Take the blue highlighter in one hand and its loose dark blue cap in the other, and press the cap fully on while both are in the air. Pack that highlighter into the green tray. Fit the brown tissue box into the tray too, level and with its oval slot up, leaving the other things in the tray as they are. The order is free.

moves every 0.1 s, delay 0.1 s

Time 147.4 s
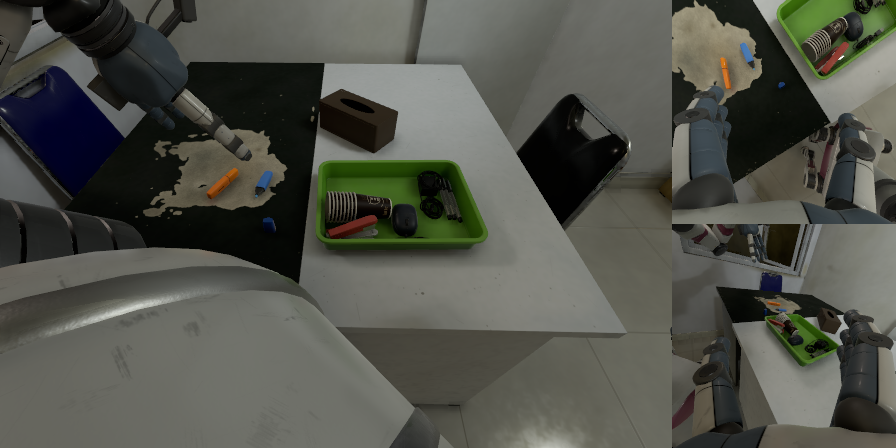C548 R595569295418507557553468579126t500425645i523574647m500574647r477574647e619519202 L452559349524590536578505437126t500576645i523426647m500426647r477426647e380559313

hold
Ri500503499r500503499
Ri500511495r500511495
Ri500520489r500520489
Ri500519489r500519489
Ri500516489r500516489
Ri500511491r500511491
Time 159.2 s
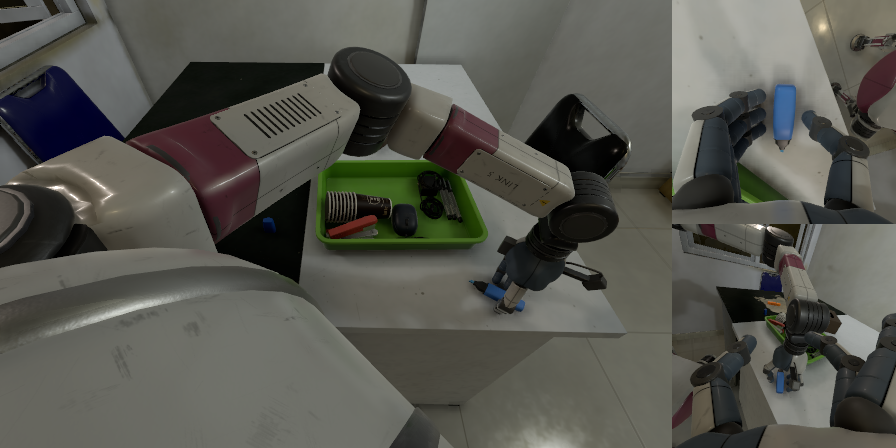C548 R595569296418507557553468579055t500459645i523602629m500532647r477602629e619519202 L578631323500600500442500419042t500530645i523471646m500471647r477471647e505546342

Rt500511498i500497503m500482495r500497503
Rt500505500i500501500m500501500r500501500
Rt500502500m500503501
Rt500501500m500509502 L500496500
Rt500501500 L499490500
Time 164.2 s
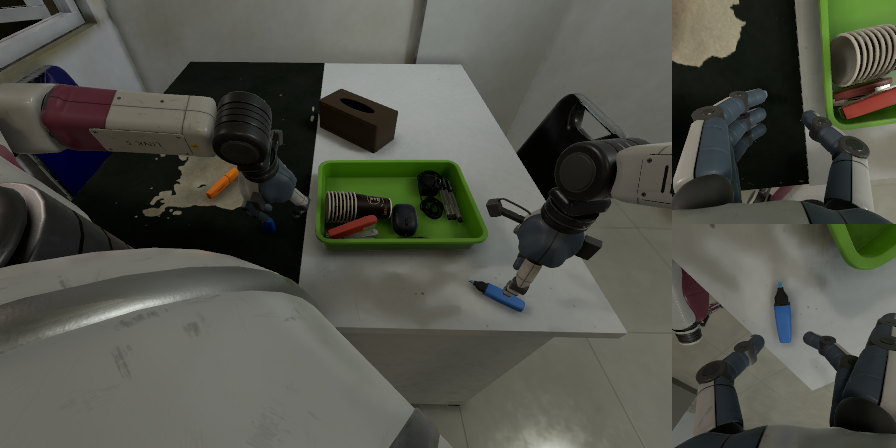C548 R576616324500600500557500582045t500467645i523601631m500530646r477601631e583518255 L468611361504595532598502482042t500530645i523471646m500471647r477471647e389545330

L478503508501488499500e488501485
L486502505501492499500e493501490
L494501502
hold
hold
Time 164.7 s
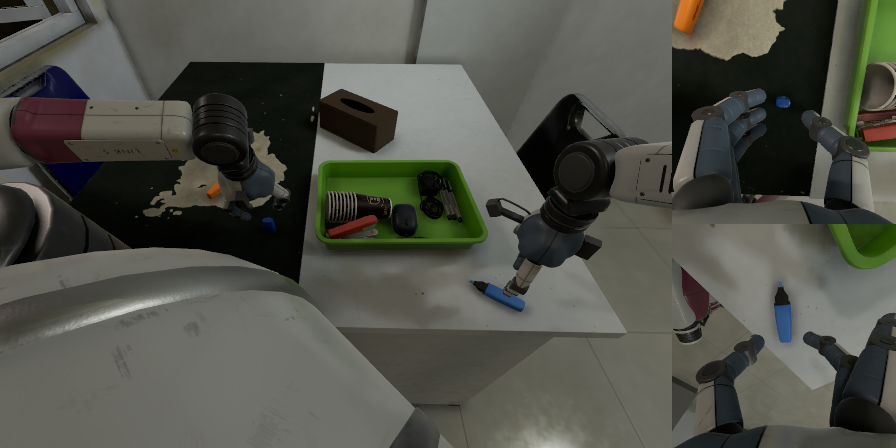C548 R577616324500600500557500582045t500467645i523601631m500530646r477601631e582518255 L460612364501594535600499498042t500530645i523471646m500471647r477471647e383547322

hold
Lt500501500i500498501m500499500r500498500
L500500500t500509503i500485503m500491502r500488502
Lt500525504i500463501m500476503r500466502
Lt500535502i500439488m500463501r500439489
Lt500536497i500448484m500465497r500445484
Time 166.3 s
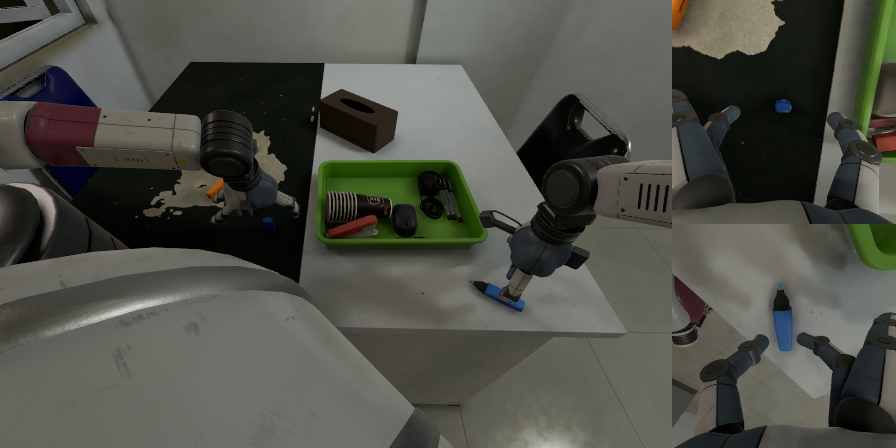C548 R577624324500600500556500583028t500474644i523599632m500520645r477599632e582522257 L460620365501594534600500498101t500561645i523398630m500442647r477400631e384546324

R500520500i500504496r500504496 L500519502t500494500m500511500
R500513500 L499512501500500500500t500493499m500512500
R500508500t500499500 L500507500t500492499m500512500
Lt500492500m500512500
Lt500492500m500512500
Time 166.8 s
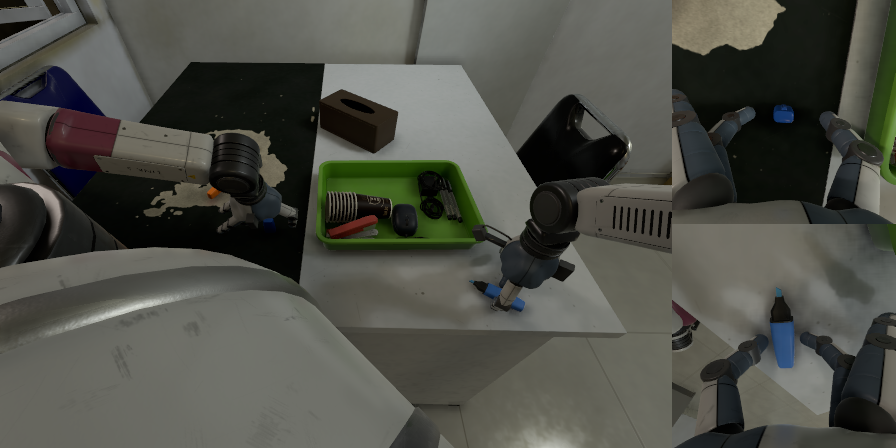C548 R577631324500600500556500583037t500472645i523599633m500526646r477599633e581528259 L460628366501594535600500498074t500552645i523398630m500460647r477400631e387546328

Rt500499500 Lt500491500m500511500
Lt500491500m500505500
Rm500501501 Lt500491500m500504500
Rt500499501 Lt500489500m500503500
Lt500488500
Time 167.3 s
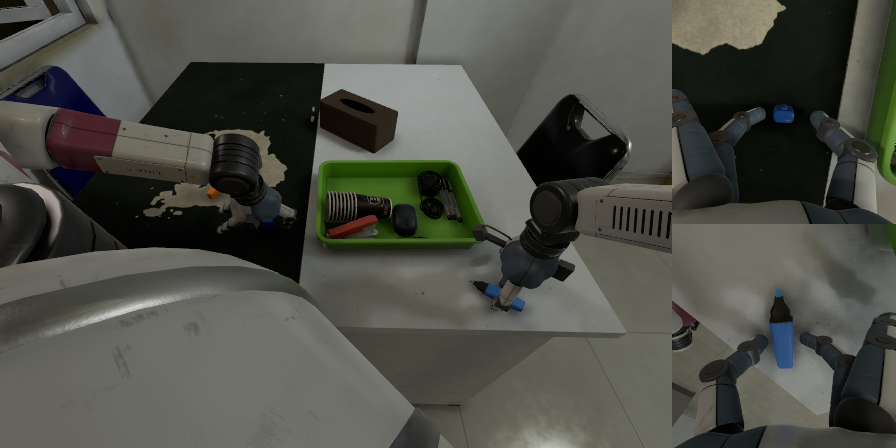C548 R577631324500600500556500583037t500472644i523599633m500526646r477599633e581528259 L460628366501594534600500498051t500540645i523398630m500471647r477400631e387546328

Rm500502501 Lt500496499m500507498r500498498
Rm500501501 Lt500499500m500501500
Rt500508501m500492501 Lt500497499m500503499
Rt500511500m500489500 Lt500488498i500502502m500514496r500499499
Rt500512500m500488500 Lt500496500i500500499m500498500r500497497
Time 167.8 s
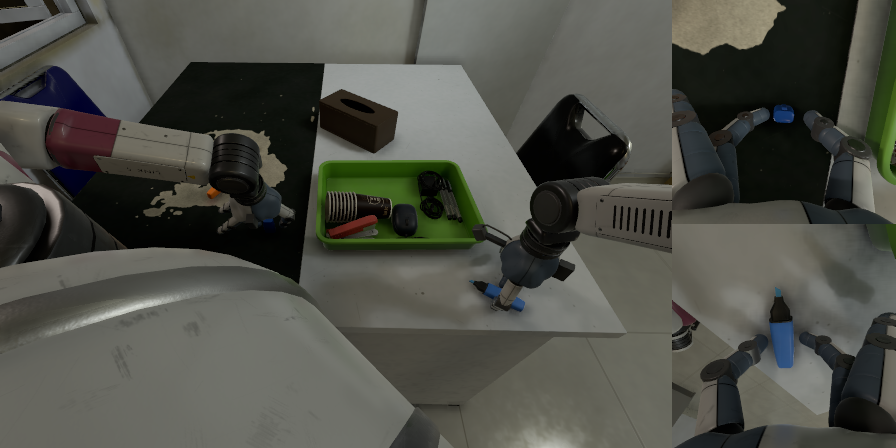C548 R577631324500600500556500583034t500473645i523599633m500524647r477599633e581528259 L460627366501594534600500498038t500532645i523398630m500476646r477401632e387546328

Rt500503499i500504497m500497499r500504497 Lr500496496
Rt500514495i500502498m500483493r500502498 Li500498498m500491502r500496496
Rt500524490i500498501m500469484r500498501 Li500498498
Rt500530486i500494505m500463478r500494505
Ri500494505r500494505
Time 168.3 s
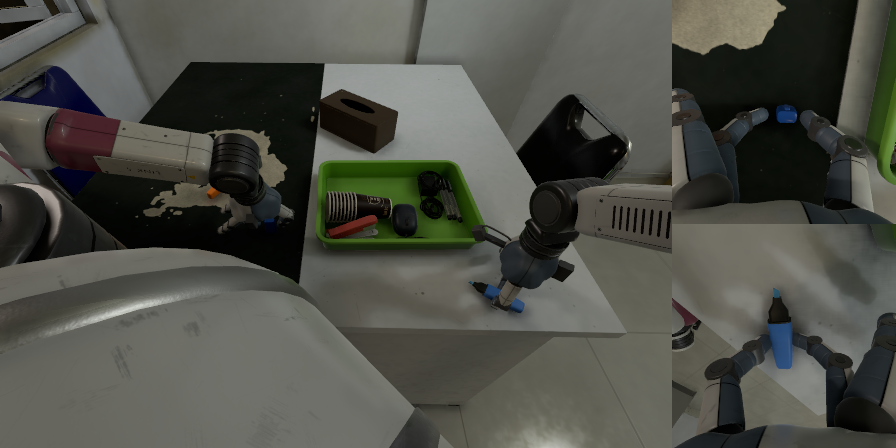C548 R576631324500600499556501583019t500478644i523599632m500515645r477599632e581528259 L460627366501594534600500498037t500528645i523401632m500474646r477401632e387546328

Rt500528487i500494505r500494505
Ri500493505r500493505 Li500497498
Ri500494504r500494504
Li500496496
Ri500496502r500496502 Lt500499500
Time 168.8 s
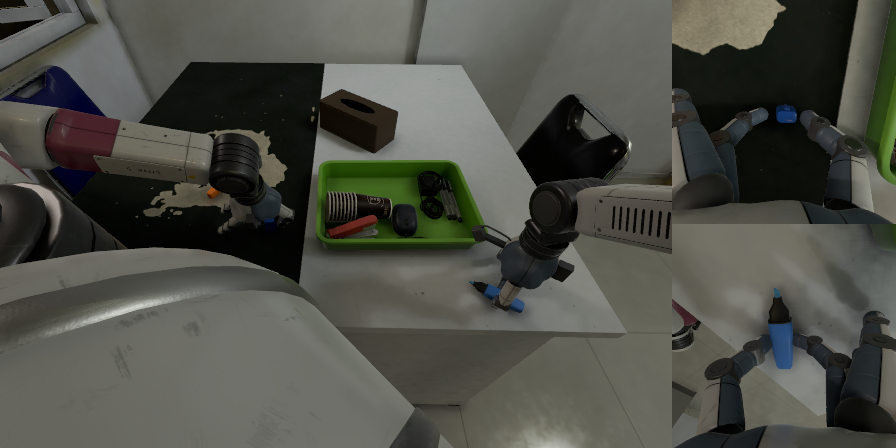C548 R576632324500600500556500583019t500478644i523589640m500515645r477589640e581528259 L460627366501594534600500498037t500528645i523400631m500473646r477401633e387546327

Ri500496502r500496502 Lt500491500m500508500
Ri500496502r500496502 Lt500488500m500511500
Ri500495503r500495503 Lt500488500m500511500
Lt500497499i500500501m500505499r500496497
Lt500488495i500503503m500520491r500499499
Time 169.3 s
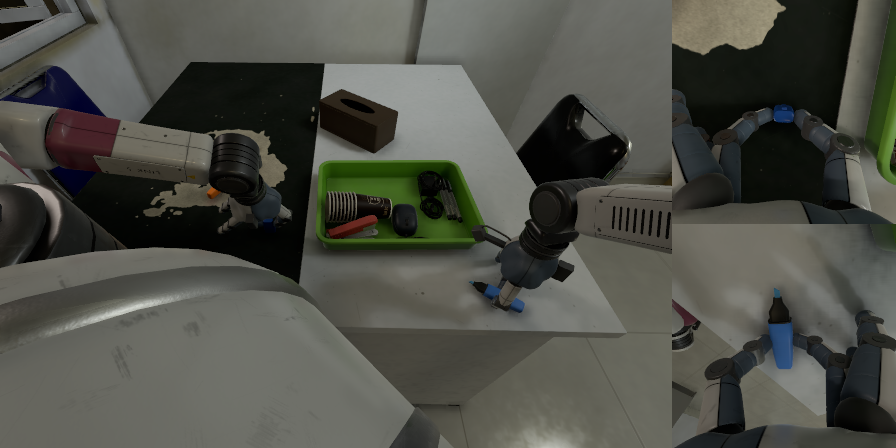C548 R576632324500600500556500583019t500478644i523583643m500515645r477583643e581528259 L460627366501594535600500498022t500520645i523397629m500480647r477401633e387546327

Lt500478489i500506505m500534481r500502502
Lt500474486i500508507m500538477r500506505
Lt500473487i500507505m500538478r500506505
R501501501 L500498501i500505503r500506505
R501497501 L500493501t500475488i500504503m500539478r500506504
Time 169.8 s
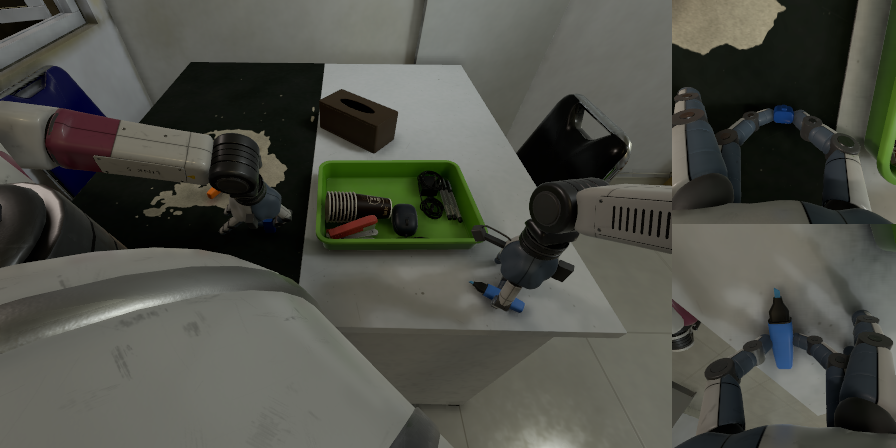C548 R576632324500600500556500583019t500479644i523581644m500515645r477581644e581528259 L460627366501594534600500498018t500518644i523408638m500482646r477405636e387546327

R500488500 L503485500499500500500i500507504r500505503
R498478499501501501500 L507476498498499500500r500504502
R494475499504502504500e511482489 L517473495494496498500i500503502r500505503
R489478500506504507500 L530475493490493497500i500504502r500506504
R485481500509506510500 L540477492487491496500r500506503
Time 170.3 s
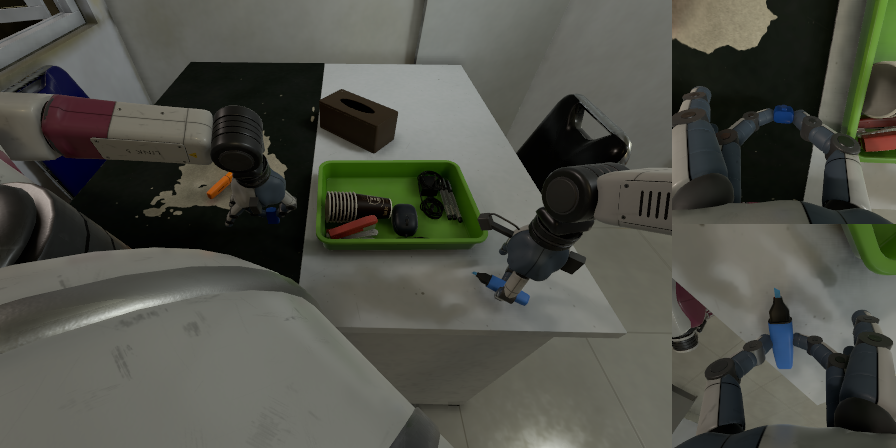C548 R575623324497600504558499581019t500479644i523581644m500515645r477581644e583522256 L465617365502596529600498502018t500518644i523414642m500482646r477413641e388546328

R482483500510507512500 L544478490486490496500i500502501r500503502
R481482500511507513500 L545478488485490495500i500502501r500502501
R481483500511507513500 L546478488485490495500
R481484500511507513500 L546478489484489494500
R481484500511507513500 L547479489484489494500
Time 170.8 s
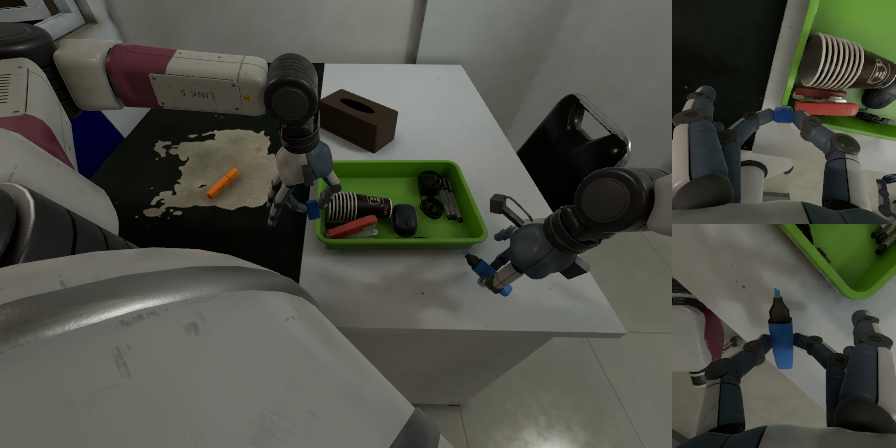C548 R564613324478594524568497573019t500479644i523581644m500515645r477581644e591514247 L489605358506600504597493522018t500518644i523419644m500482646r477418644e405539344

R481484500511507512500 L547479489485490494500
R480484500510507512500 L546479489485490495500
R481483501509506511500 L545479489485489495500
R483484504508505509500 L545479488485489494500
R487487506505503506500 L546479488485490494500e528495509
